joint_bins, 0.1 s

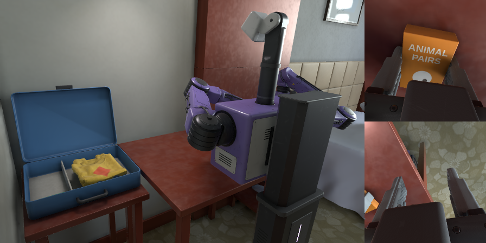R joints 124 109 86 128 -6 -164 106, 300 -450 232, 0 0 -100, -17 -99 0, 60. L joints 110 -21 77 95 -46 -80 140, 213 -192 79, -7 -1 -100, 13 -99 0, 59. Torso joints 620. Base. Camera -493 684 587, 80 -50 -32, -52 -85 4

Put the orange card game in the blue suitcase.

128 128 128 128 128 128 128 163 131 130 131 129 132 126 128 146 128 128 128 128
